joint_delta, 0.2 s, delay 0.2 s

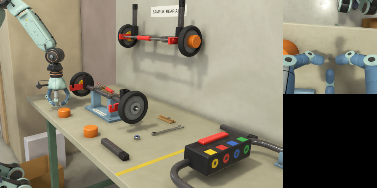R joints 31 11 125 10 34 -103, 304 -194 23, 0 -1 -100, 43 90 -1, 26, tips 0 -21 133, 18 10 133, -18 11 133. Torso joints 157. Base. Camera -106 -1440 422, 58 78 -25, 81 -59 2

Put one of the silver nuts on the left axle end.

R496524507508469443501t500500500i499500500m500500500 B500500500
